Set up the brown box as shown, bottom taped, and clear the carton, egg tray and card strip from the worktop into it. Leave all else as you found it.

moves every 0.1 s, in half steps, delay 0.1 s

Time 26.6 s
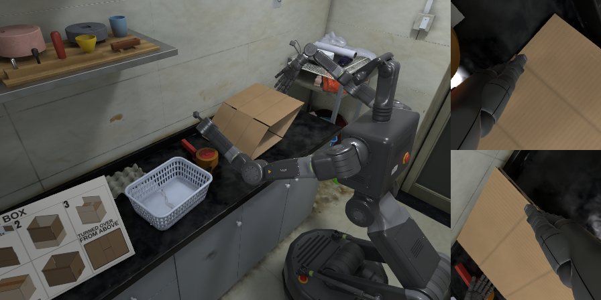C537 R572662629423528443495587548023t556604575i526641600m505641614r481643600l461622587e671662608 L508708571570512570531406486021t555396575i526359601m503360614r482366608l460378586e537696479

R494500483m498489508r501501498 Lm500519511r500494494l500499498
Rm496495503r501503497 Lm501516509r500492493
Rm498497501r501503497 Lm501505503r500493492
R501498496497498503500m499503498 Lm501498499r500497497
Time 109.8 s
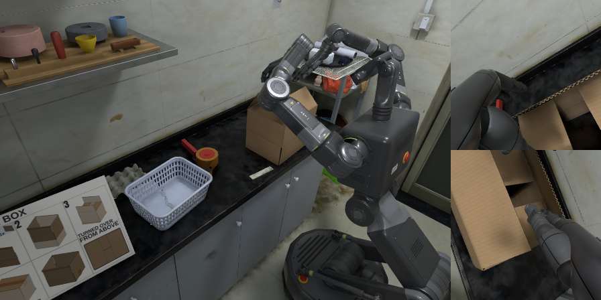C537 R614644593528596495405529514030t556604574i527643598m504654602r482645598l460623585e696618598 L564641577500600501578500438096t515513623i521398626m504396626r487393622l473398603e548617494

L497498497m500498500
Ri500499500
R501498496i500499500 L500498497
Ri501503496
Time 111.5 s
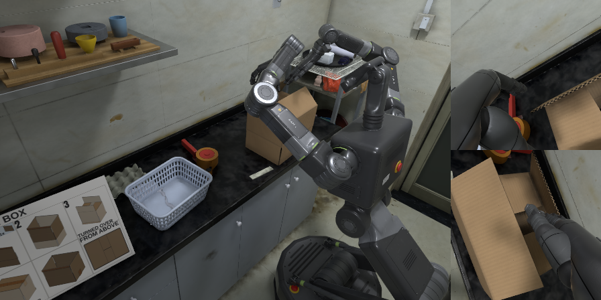C537 R598644576528596495405529514028t556604574i526639602m504654602r482645598l460623585e679619581 L547640560500600501578501438096t515512623i521399626m504394626r487393622l473398603e530617477

B501559502
B501564502
Ri500499500 B501568501
Ri501503497 L500496492500500500500 B500569501
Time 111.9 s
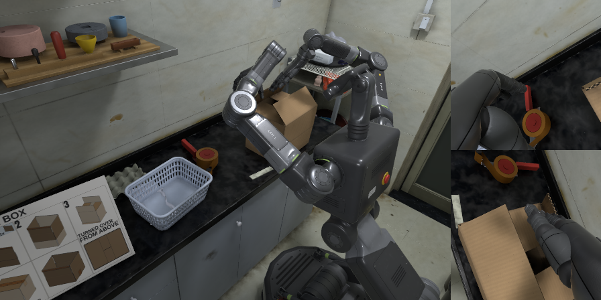C537 R576644557529596496405529513028t556604574i526640601m504654602r482645598l460623585e657618562 L525641540500600501579500438096t515512623i521399626m504394626r487393622l473398603e509617457

B500569501
L503498500 B500567501
Ri500500499 B500564501
Ri500500499 B500562501
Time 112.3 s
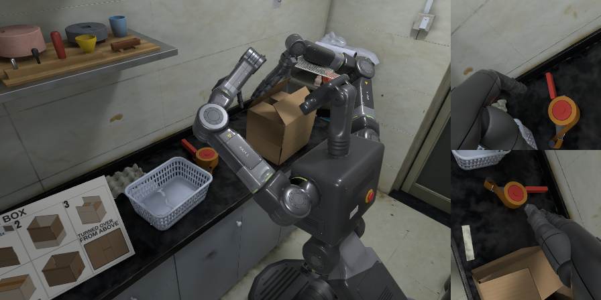C537 R557644538529596496405529513029t556604574i527643598m504654602r482645598l460623585e641618546 L506641522500600500579500438096t515512623i521399626m504394626r487393622l473398603e493617441

Ri500500499 B500558501
Ri500503496 B500554501
B500547501
B500539500
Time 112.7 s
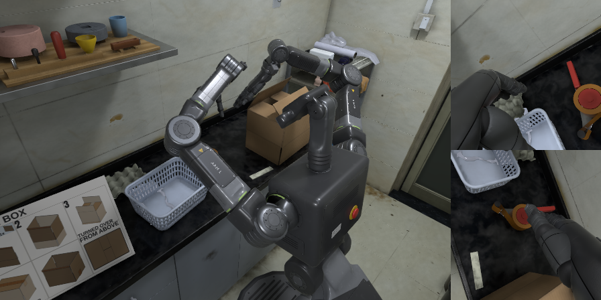C537 R536644519529596496405529513028t556604574i526640601m504654602r482645598l460623585e619618525 L485640502500600500579500439096t515512623i521399626m504394626r487393622l473398603e471617420

B499532500
B499523500
B500515500
hold
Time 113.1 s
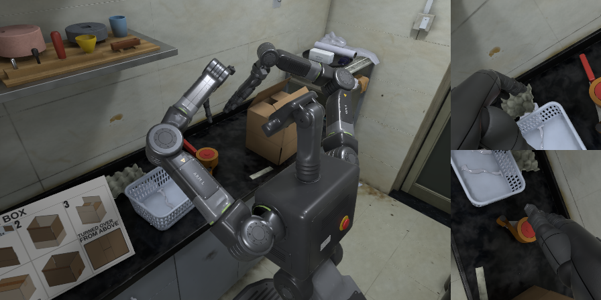C537 R529644511529596496405529513028t556604574i526640601m504654602r482645598l460623585e612618518 L478640495500600500579500439096t515512623i521399626m504394626r487393622l473398603e464617413

hold
hold
hold
hold
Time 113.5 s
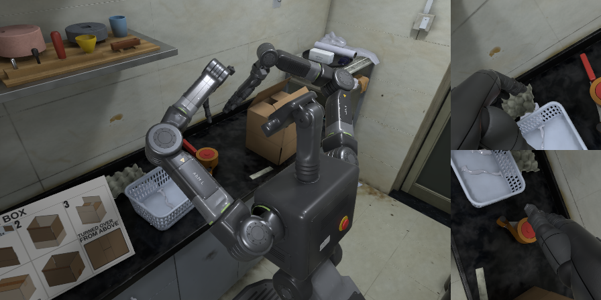C537 R529644512529596496405529513028t556604574i526640601m504654602r482645598l460623585e611618517 L478641495500600500579500439096t515512623i521399626m504394626r487393622l473398603e463617412

hold
hold
hold
hold
